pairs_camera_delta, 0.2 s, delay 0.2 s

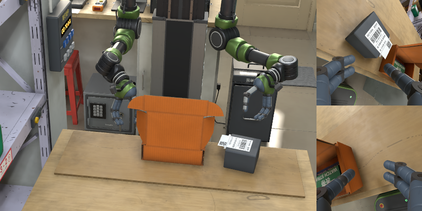R -115 57 1974, 7 100 -5, -88 9 47, 51, tips 0 -35 146, 12 34 147, -12 33 146. L 351 26 1961, -42 90 -14, -78 -43 -46, 52, tips 0 35 146, 12 -34 147, -12 -34 146. Base. Camera 1116, 4 -87 -49

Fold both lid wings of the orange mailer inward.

R: position x=-26 y=+32 z=-88 rotation rx=+12.2 ry=+19.9 rz=-14.3 grip=+1 thumb thumb_x=+0 thumb_y=+0 thumb_z=+0 index index_x=+0 index_y=+0 index_z=+0 middle middle_x=+0 middle_y=+0 middle_z=+0 | L: position x=-14 y=+10 z=-116 rotation rx=+22.0 ry=-7.0 rz=+27.9 grip=+1 thumb thumb_x=+0 thumb_y=+0 thumb_z=+0 index index_x=+0 index_y=+0 index_z=+0 middle middle_x=+0 middle_y=+0 middle_z=+0 | base forward=+0 left=+0 turn_left=+0.0
